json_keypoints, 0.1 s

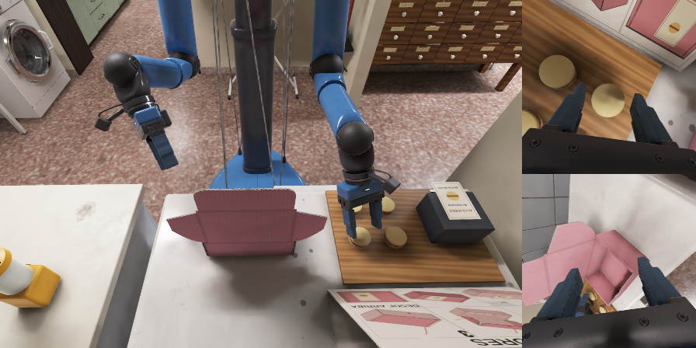R 542 -199 195, 60 37 -71, -56 -44 -70, 75. L 648 268 68, 54 19 -82, 34 -94 0, 61. Base. Camera 972 16 673, -63 0 -77, 1 100 -1
{"right": {"points": [469.9, -243.9, 279.8, 568.2, -178.2, 228.1, 515.4, -220.4, 161.4]}, "left": {"points": [583.9, 244.8, 166.5, 662.1, 229.6, 68.1, 634.5, 305.7, 67.8]}, "base": [0.0, 0.0, 0.000]}

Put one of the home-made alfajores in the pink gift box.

{"right": {"points": [470.3, -243.9, 279.7, 568.6, -178.2, 227.9, 515.8, -220.4, 161.2]}, "left": {"points": [588.0, 244.7, 148.7, 666.2, 229.6, 50.2, 638.7, 305.8, 50.0]}, "base": [0.0, 0.1, 0.000]}
